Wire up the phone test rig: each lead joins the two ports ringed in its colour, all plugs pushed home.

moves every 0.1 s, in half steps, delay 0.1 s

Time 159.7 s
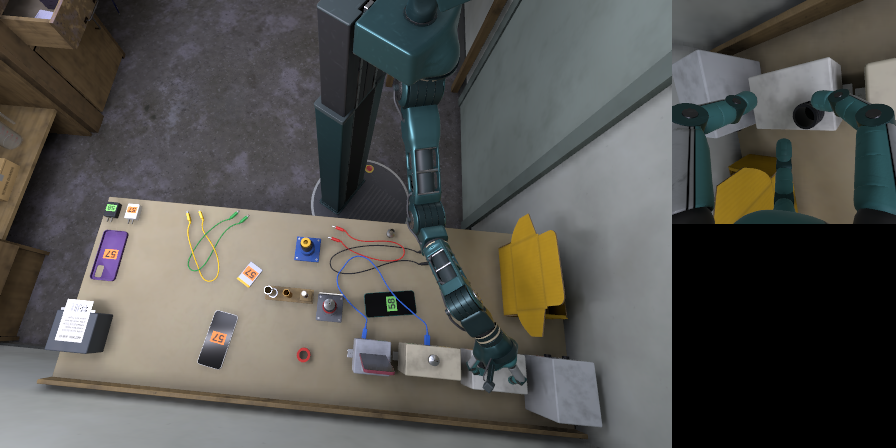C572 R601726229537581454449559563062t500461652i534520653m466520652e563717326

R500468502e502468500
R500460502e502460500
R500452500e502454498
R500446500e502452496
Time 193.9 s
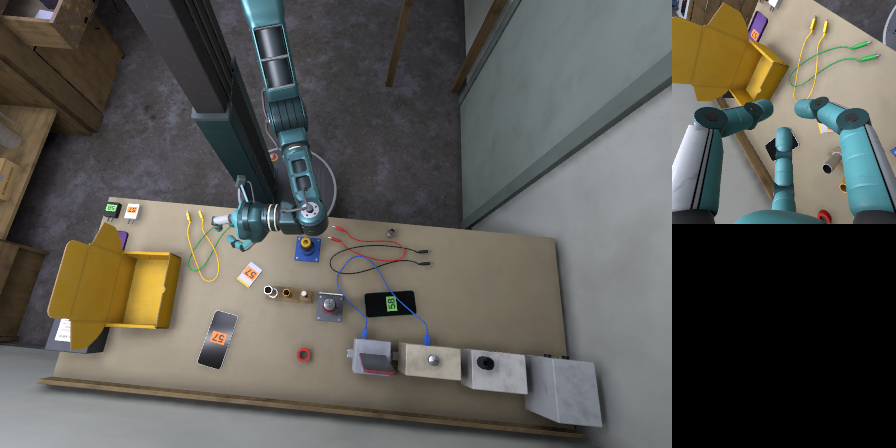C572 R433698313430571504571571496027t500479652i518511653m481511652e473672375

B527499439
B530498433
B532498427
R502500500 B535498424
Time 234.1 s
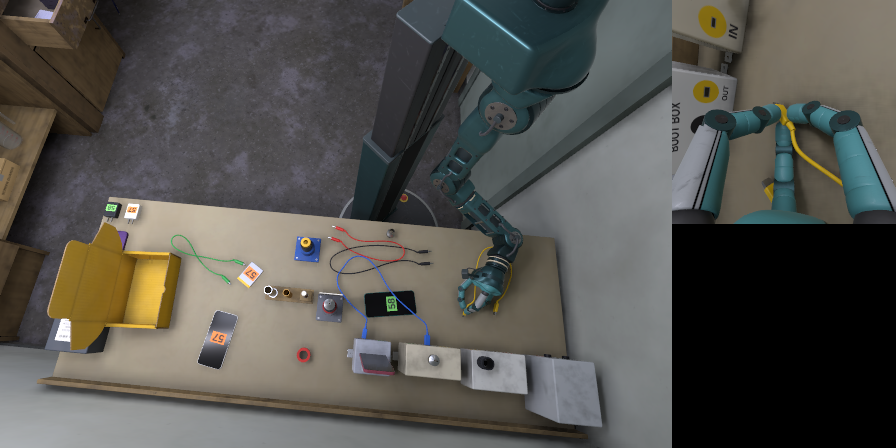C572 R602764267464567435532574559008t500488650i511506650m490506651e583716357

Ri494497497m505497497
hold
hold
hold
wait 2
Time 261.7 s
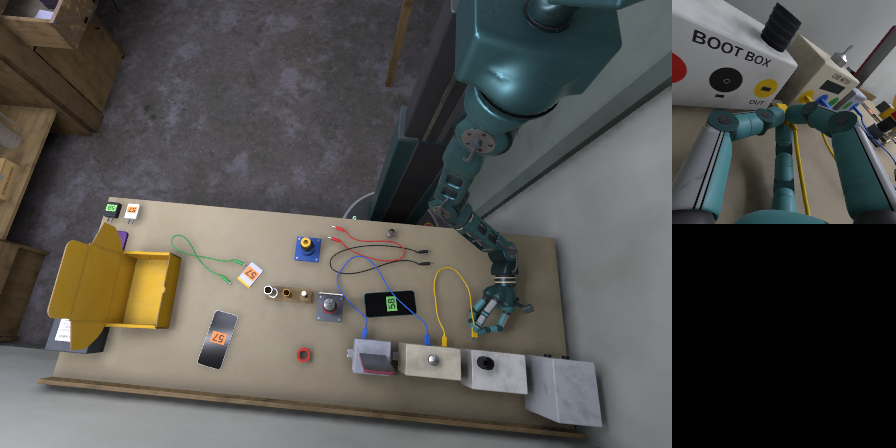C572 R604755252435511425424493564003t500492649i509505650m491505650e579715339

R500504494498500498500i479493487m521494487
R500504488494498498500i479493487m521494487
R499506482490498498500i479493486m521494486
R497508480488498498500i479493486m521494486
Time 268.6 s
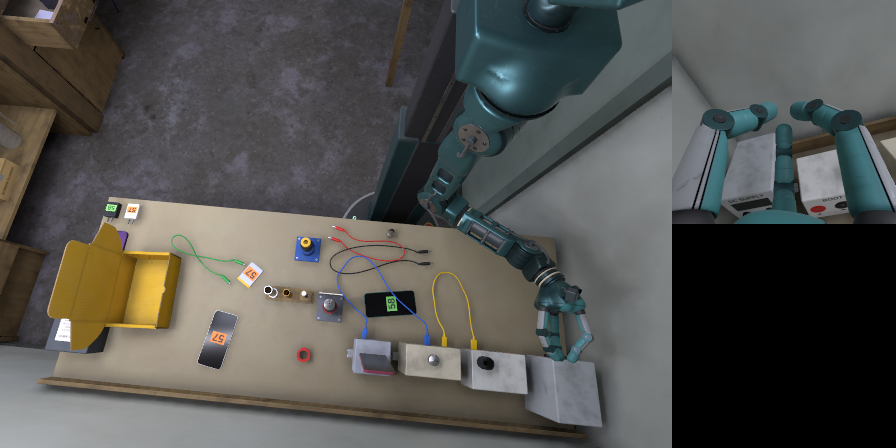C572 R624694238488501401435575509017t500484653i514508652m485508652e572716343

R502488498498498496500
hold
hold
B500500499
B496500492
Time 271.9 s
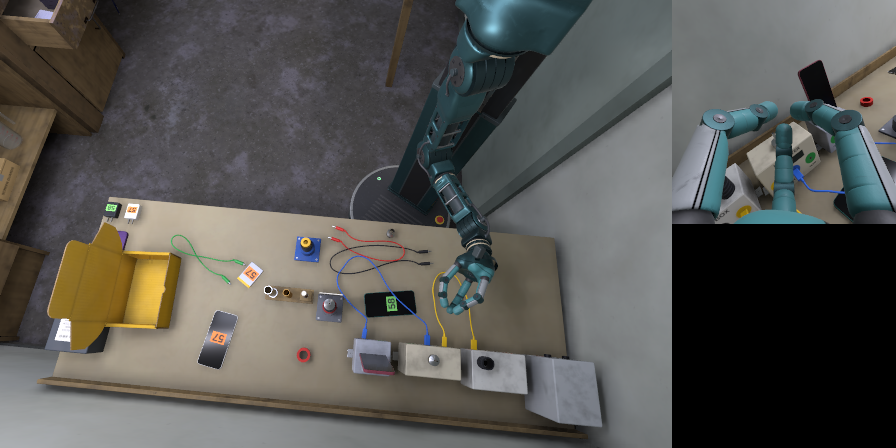C572 R569706266441500420448577538017t500484653i514508652m485508652e577728382

R500540500e500542500
R500540500e500542500
R500542500e500542500
R500540500e500542500
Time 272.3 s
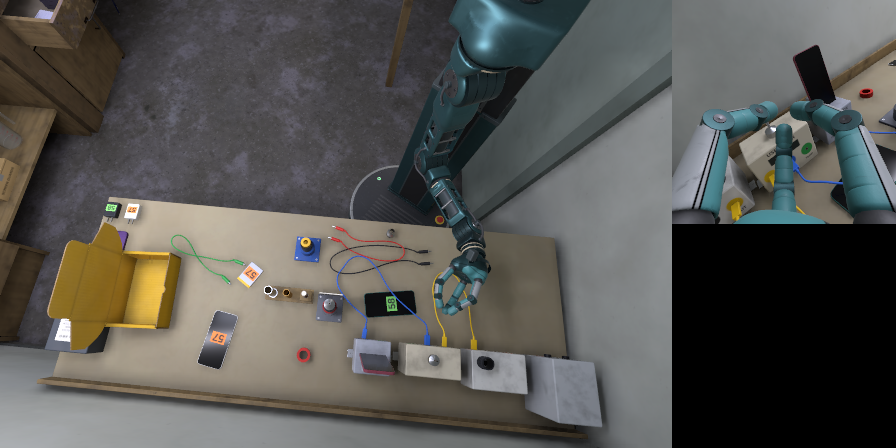C572 R569715266441500420449577538017t500484653i514508652m485508652e577738382

R500530500e500542498
R500514500e500528498
hold
hold
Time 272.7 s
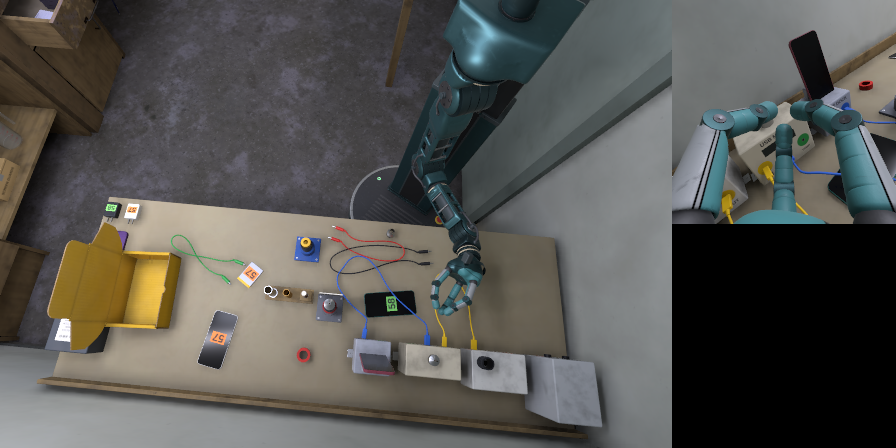C572 R569722266441500420448577538017t500484653i514508652m485508652e577746382

hold
hold
hold
Rt500494502i505503502m495503502
Rt500475506i522512506m479512506
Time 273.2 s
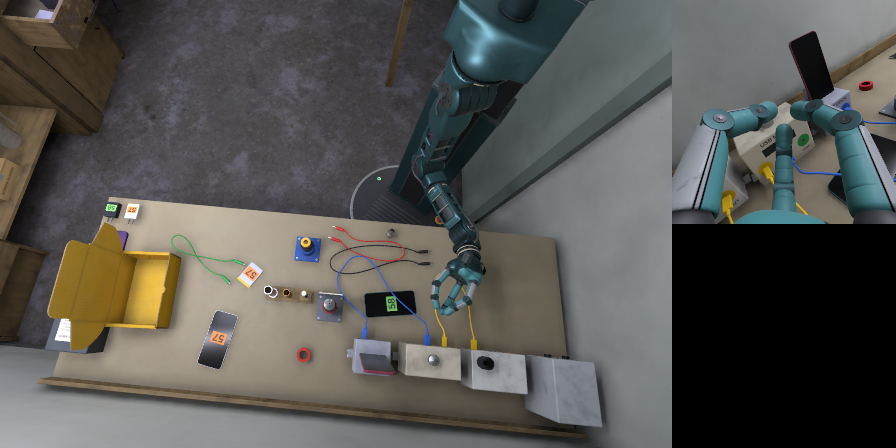C572 R569722266441500420448577538017t500483653i514508652m485509652e577746382

Rt500456505i542524505m459524505
Rt500447499i550529499m451528499
Rt500458494i538522494m462522494
Rt500476494
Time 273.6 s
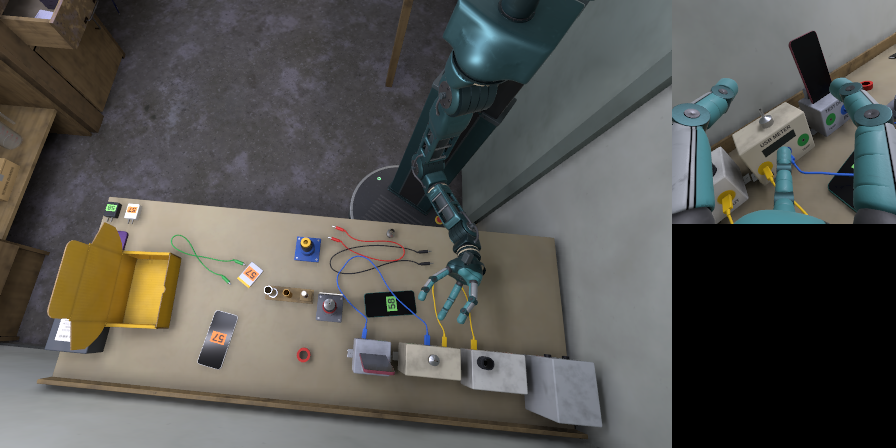C572 R569722266441500420448577538121t500431657i560534658m441534657e577746382

Rt500490497
hold
hold
R500500500490500486500t500503500m501499500
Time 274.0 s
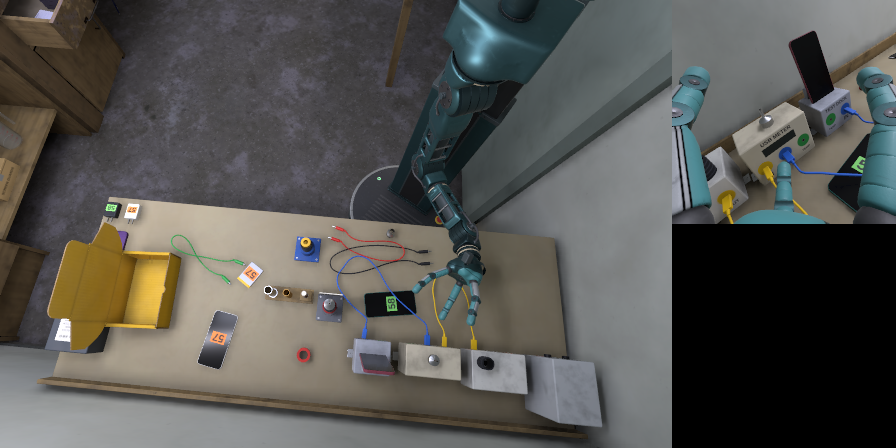C572 R569722266441500420448577538148t500415653i572542653m428542652e577746382

R500500500479500473500t500514500i495497500m506496500
R500500500467500457500i490494500m511494500
R500500500456500441500t500510500i491495500m510494500
R500500500448500430500t500505500i491495500m510494500
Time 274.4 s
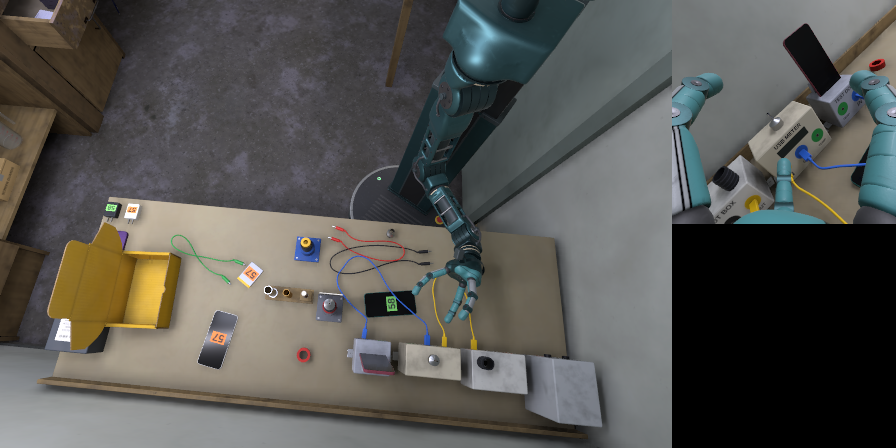C572 R569722266441500419470593523130t500428653i565537653m436537653e578746380

R500500498441500420500t500504500i491495500m510494500
R500500498437502416500t500504500i491495500m510494500
R500500500437502416500t500505500i491495500m510494500
R500500500437502416500t500507500i491495500m510494500
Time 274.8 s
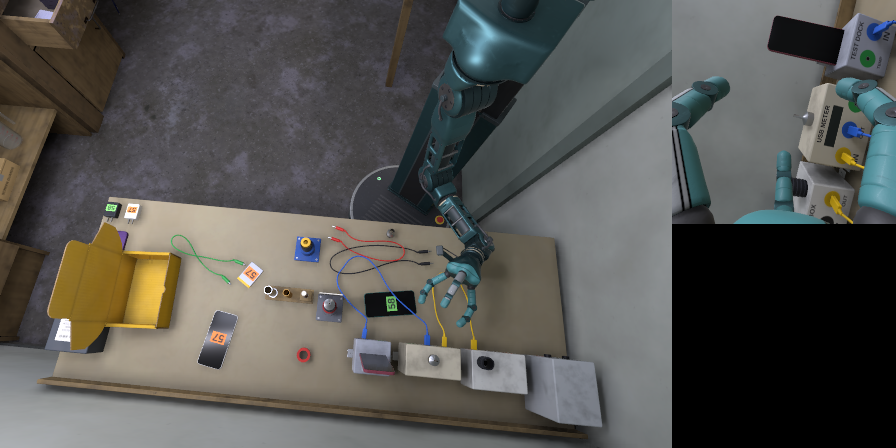C572 R569722266441500419528594480109t500434653i554531653m448530653e582744371

R500500500437502414500t500508500i491495500m510494500
R500500500439502414500t500508499i491495499m510494497
R500500502439500416500t500508500i490494499m510494493
R498500502437502416500t500508500i490494494m510494489
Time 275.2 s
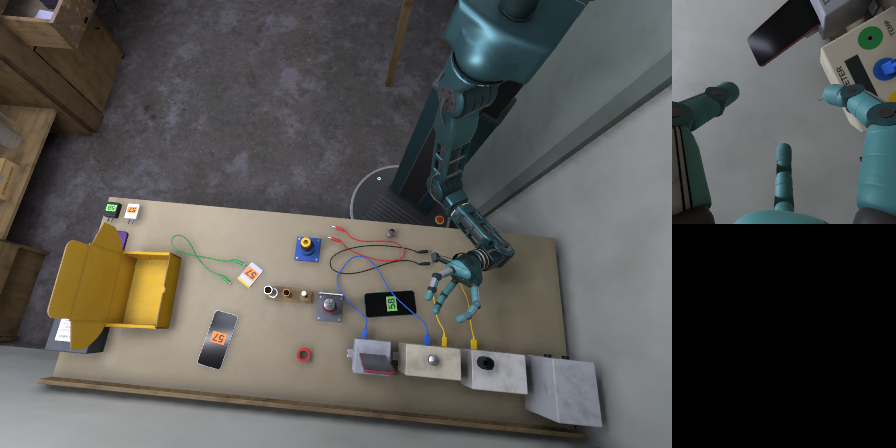C572 R569722266441500419573542447084t500444653i543525652m461522651e588742362

R498500500437502416500t500509500i490494490m511494487
R500498500439500416500t500511495i489494486m510494491
R500500500439500416500t500512490i490494489m509495495
R500500500437500416500t500511487i491495494m508495498
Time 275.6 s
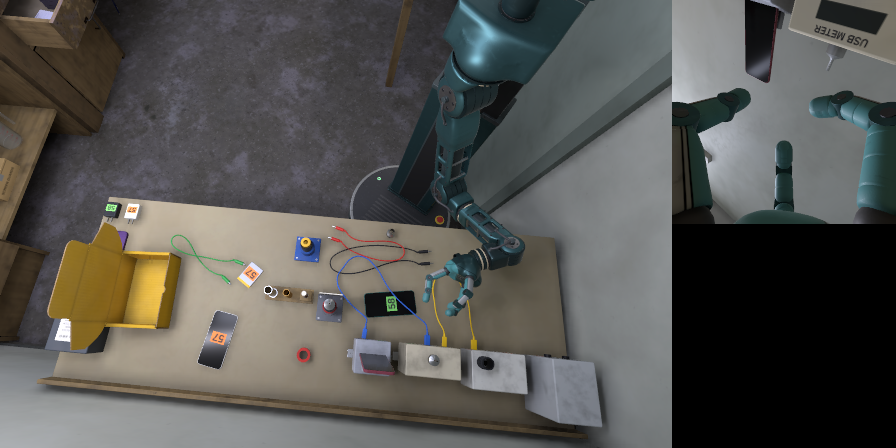C572 R569722266441500419576466444054t500457650i529517640m475515637e590740358

R500500500437500416500t500512489i491495498m505497499
R498500500439500416500t500510494i495497500m504498500
R500500500439500416500t500508497i496497500
R500500500437500416500t500505499
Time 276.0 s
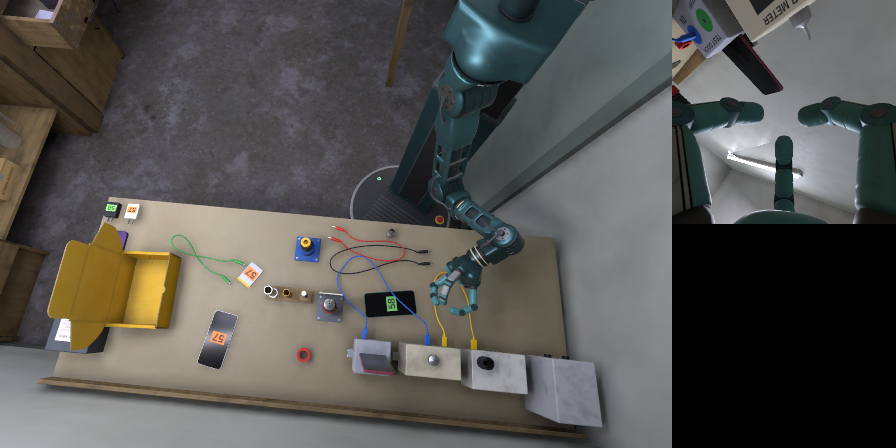C572 R569722266441500420534409475033t500471637i520512637m481511636e588741359

R500500500437500416500t500505500i498499500
R500500500437500416500t500504500
R500500500439500418500t500503499i498499499m502499499
R500502502448498430500t500504498i495497497m506497497
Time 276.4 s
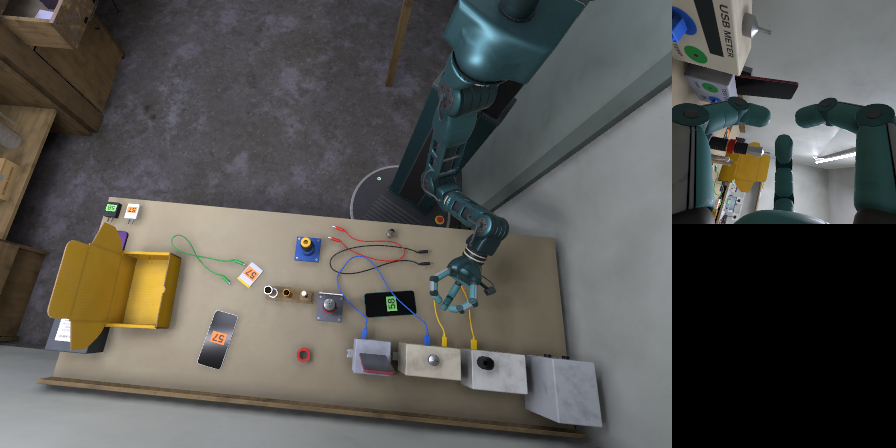C572 R569721266440500420473406520027t500477637i518510637m482510637e583743365

R496502504458500445500t500501499i499499499m501499499
R479506517477508461500t500501501i501501501m498501501
R459510529495514470500
R445514538503518474500
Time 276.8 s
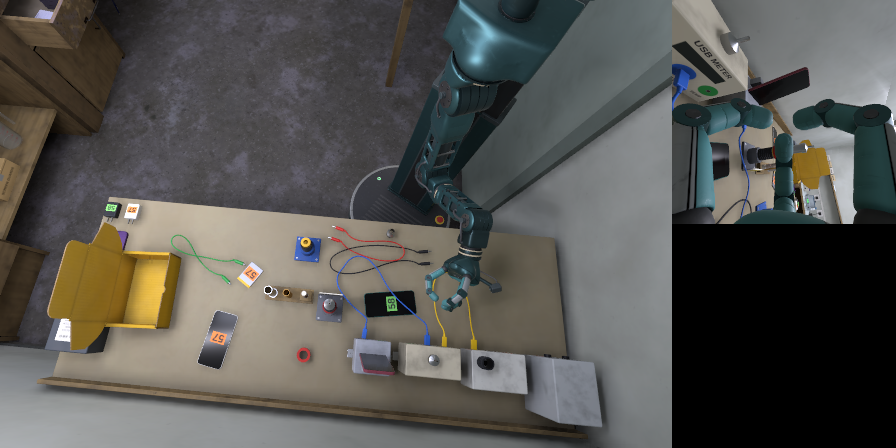C572 R566722268438504422442430543023t500479636i517510636m483510636e580745373

R439516540503520474500
R439514542503522472500
R439514542503524472500
R441514540503526474500
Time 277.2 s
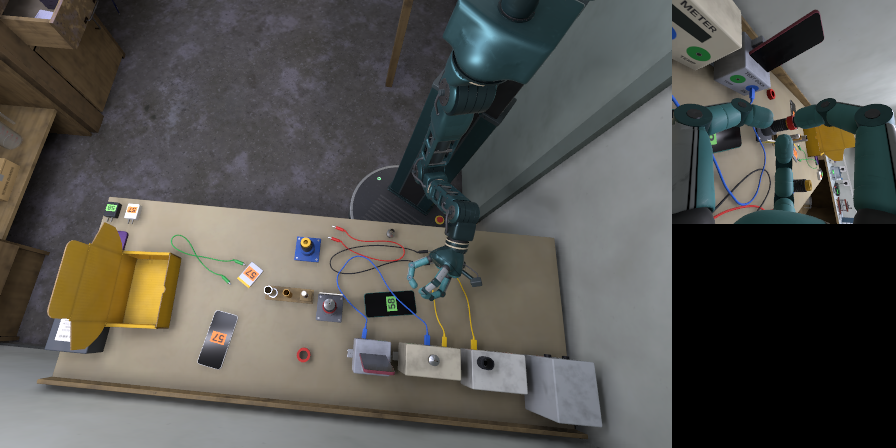C572 R553726277429520432436442550024t500480637i517510636m482510636e578745376

R441514540503526476500
R443514540501526476500
R443516540501528474500
R445516542501528476500
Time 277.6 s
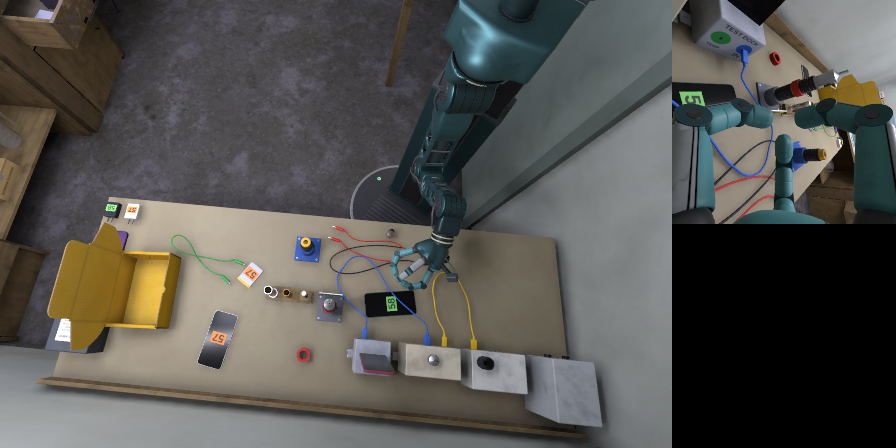C572 R540730286423535447437453562024t500480637i517510636m482510636e576745377

R445516542501528476500
R449518544501528476500
R451518544503528476500
R454520546503528478500
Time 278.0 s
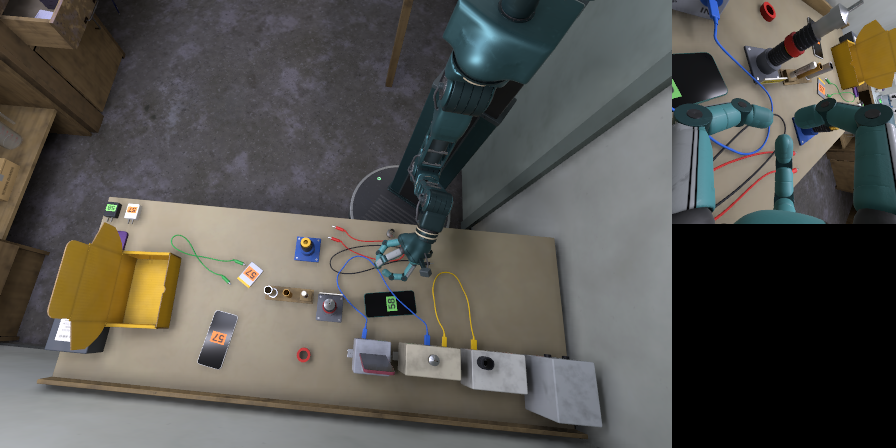C572 R529734296421550464443464574024t500480637i517510636m482510636e575745376

R456520548501528478500
R460522551501528478500
R464524553503528478500
R468526553503528476500
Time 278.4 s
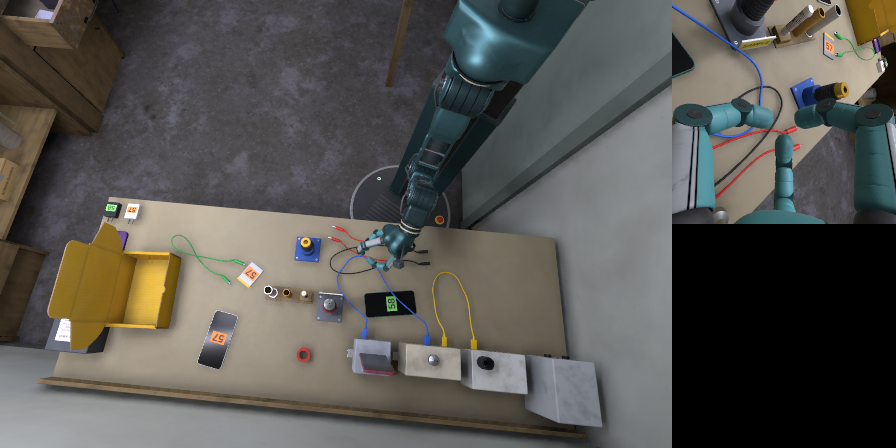C572 R520739307425564480454471584024t500480637i517510636m482510636e573745375

R470526553503528476500
R474528553505528478500
R476528553505528478500
R476526551505528478500
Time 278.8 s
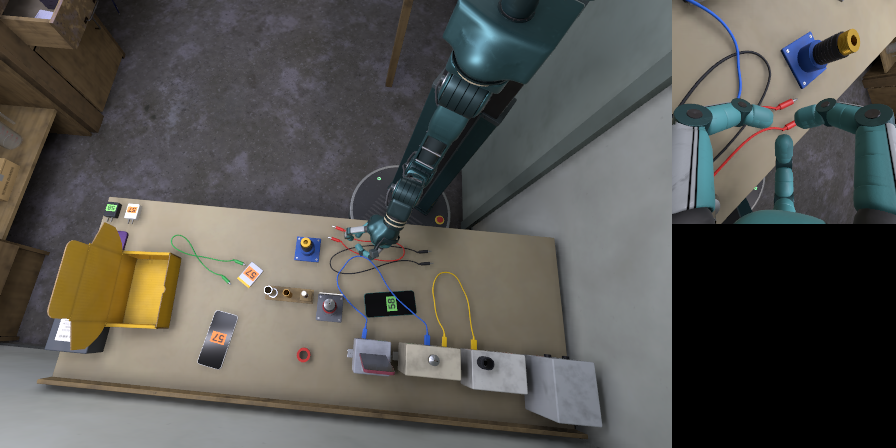C572 R514745319435576497467476591024t500480637i517510636m482510636e570745375

R478526549505526478500
R485526541505522482500
R491522532506518486500
R497518524504512490500
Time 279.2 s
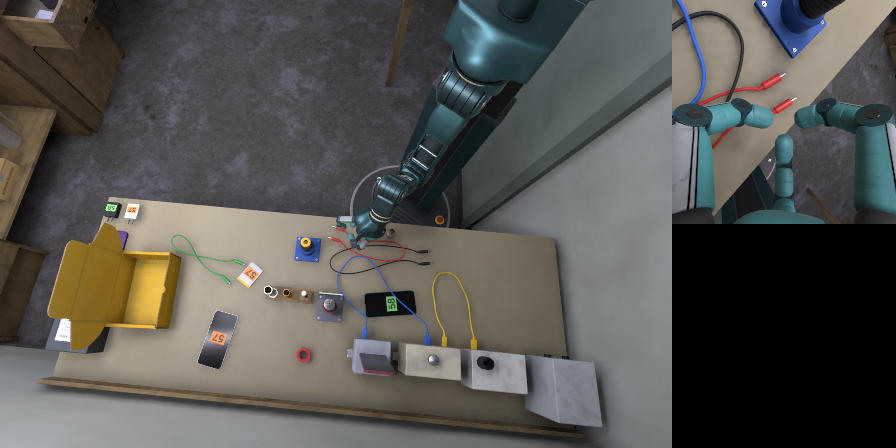C572 R510751329448585511480476595024t500480637i517510636m482510636e568745375

R499516518504506494500
R500510510
hold
hold
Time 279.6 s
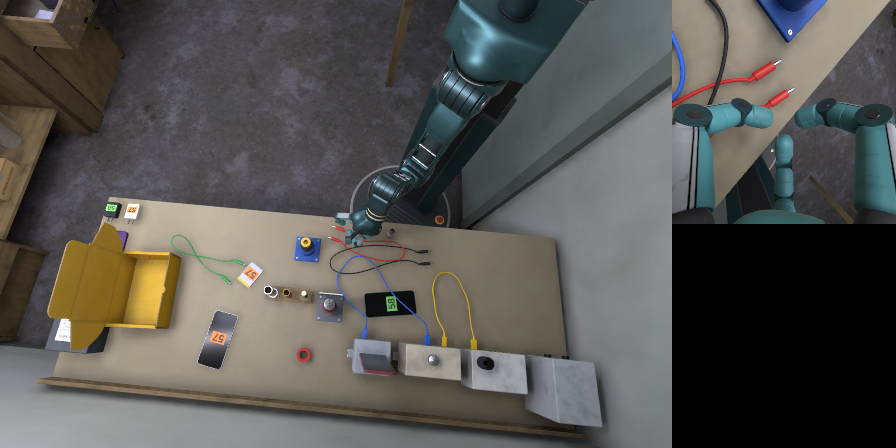C572 R510754332452587515484475595024t500480637i517510636m482510636e568745376

R496508500
R490518502
R482530505500498500500
R476538505
R478538505
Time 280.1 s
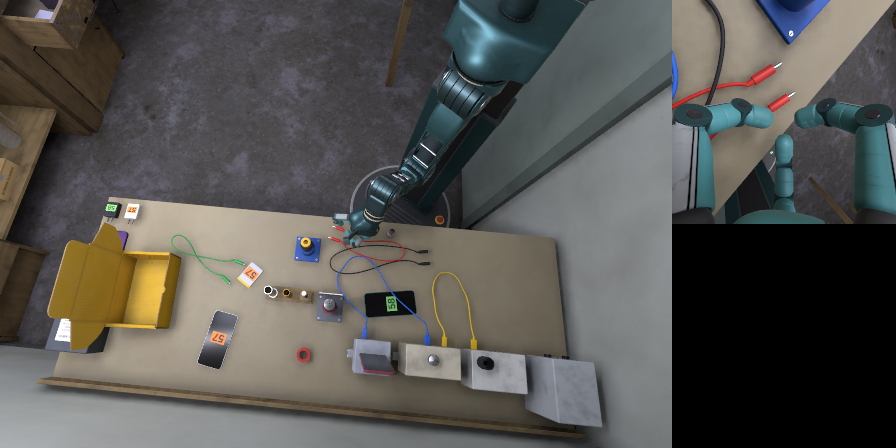C572 R508758333452587514483475595024t500480637i517510636m482510636e569745377

R484532503
R492524502
R496518502
R498516502
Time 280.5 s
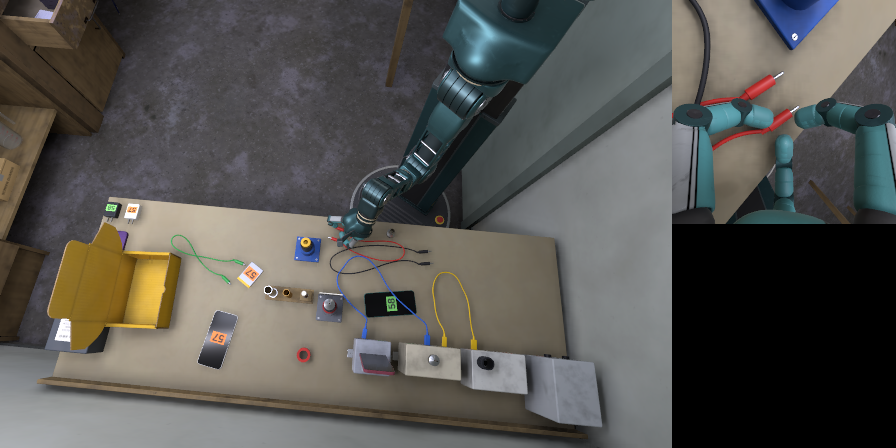C572 R504765333452587514483475595024t500480637i517510636m482510636e570745379

R498516500
hold
hold
hold
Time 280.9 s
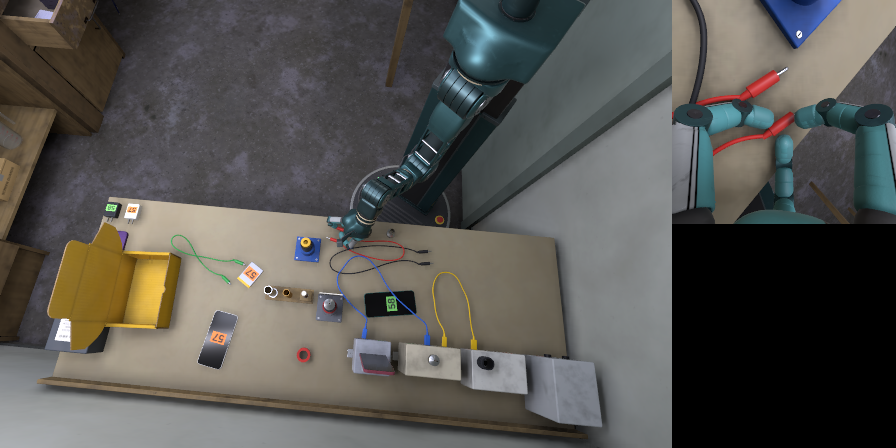C572 R504767334452586514483475595024t500480636i517510636m482510636e571745380

Rt500503501i497498500m502499501
Rt500505500i496498500m504498500
Ri496497500
R498506500t500504500i496497500m504498500
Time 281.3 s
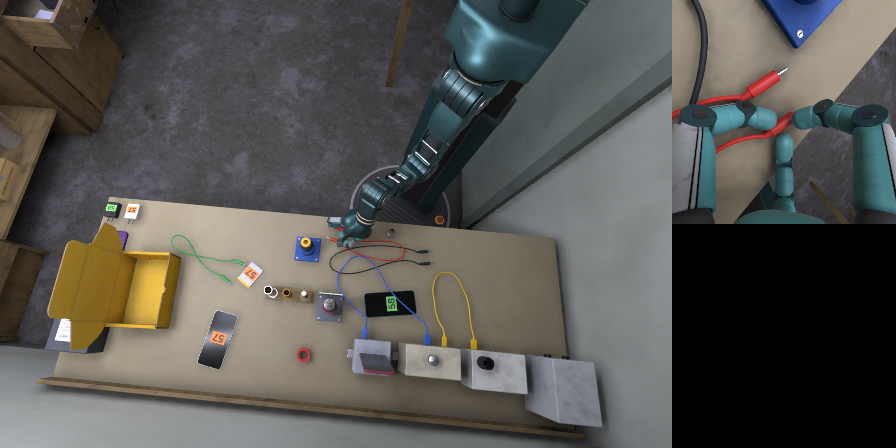C572 R504767334452587514483475595018t500484636i515509637m484509636e571745380

Rt500504501i496497500m504498501
Ri496497500
Rt500499500i500500499m501499500
Rt500501498i497498498m502499498
